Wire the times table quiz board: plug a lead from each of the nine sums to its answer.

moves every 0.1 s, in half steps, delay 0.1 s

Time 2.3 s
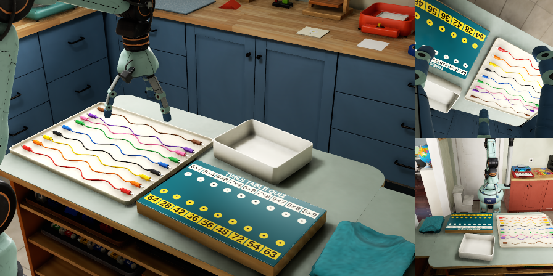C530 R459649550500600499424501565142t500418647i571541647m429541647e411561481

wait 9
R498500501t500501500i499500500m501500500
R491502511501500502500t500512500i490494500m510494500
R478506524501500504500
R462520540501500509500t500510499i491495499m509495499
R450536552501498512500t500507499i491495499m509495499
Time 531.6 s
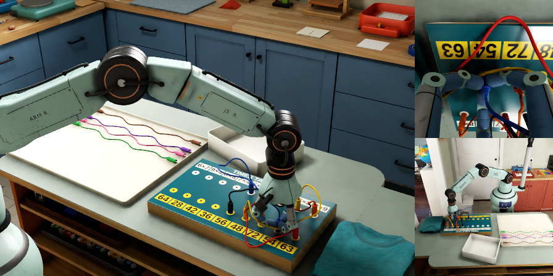C530 R538709507501600500457500591008t500491630i512505632m488505632e457611507

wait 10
R498512501
R498506501
R500502500
R500500500
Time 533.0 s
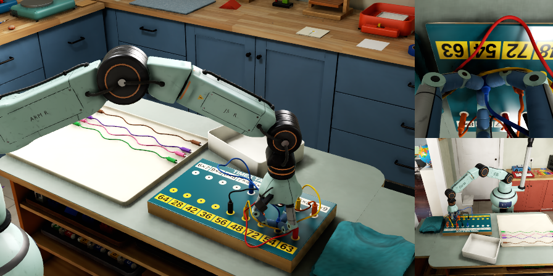C530 R538709507500600500457500591007t500491630i512505632m488505632e457611507

hold
R500500500
hold
hold
R498498501
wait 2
Rt500515488i475488477m525488477
R500500500t500506494i485493488m515494488
Rt500491502i502503498m498503498
Rt500486503i508507500m492507500
Rt500485504i510508501m491508501
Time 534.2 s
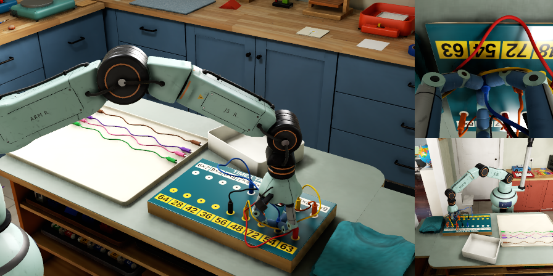C530 R538709507500600500458500591008t500489630i512505632m488505632e457611507

Rt500488501i509507501m492507501
Rt500492501i507505501m497502501
Rt500494500
Ri504502501m501499500
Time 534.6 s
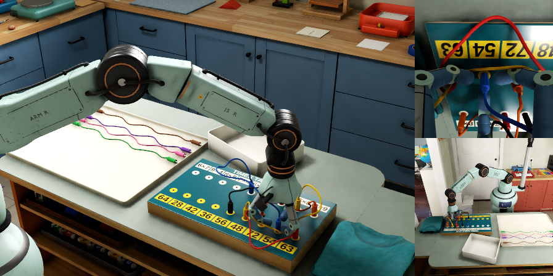C530 R538709507500600500458500591032t500476632i520512632m479512633e457611508

R499498498t500496502
R499490498t500502500i499499499m503498498
R499478498t500507499i494496497m507496496
R500460500t500511496i489493493m511494493
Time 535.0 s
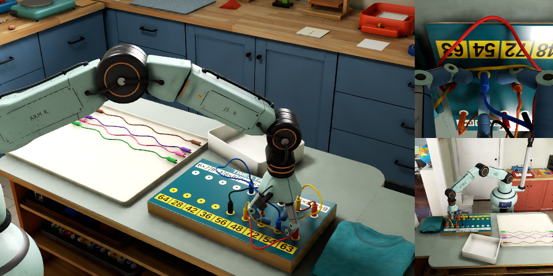C530 R538708507500600500458500591033t500475632i522513632m480511632e457610508

R500442500t500510496i488493493m511494493
R500424500t500505498i494496497m505497497
R500410500t500493504i508504506m491505506
R500402500
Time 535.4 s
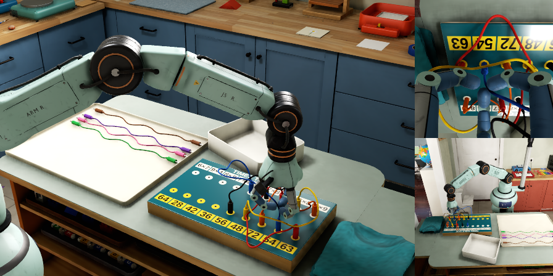C530 R538696507500600500458500591008t500486628i511506626m491505626e454605507

R500404500
R500404500t500497501i503502502
R500406500
R500428500
